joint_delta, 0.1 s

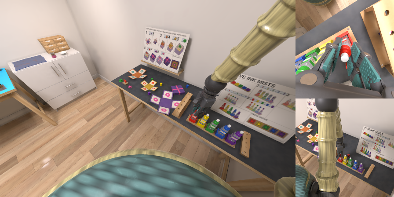R joints 153 -1 0 130 1 -22 72, 561 -220 107, 1 0 -100, 95 30 0, 23. Torso joints 594. Camera 128 17 623, 67 14 -73, 21 -98 0

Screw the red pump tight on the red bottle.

R498498499500505502506513
